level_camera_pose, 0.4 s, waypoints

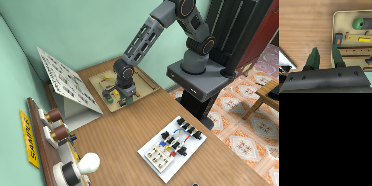R -66 590 529, 0 100 0, -67 1 74, 36. Base. Camera 1484, 0 72 70, 100 0 0
R484648382500600500433501574036 B500500500

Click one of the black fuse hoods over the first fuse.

R478656393500600500449500586036
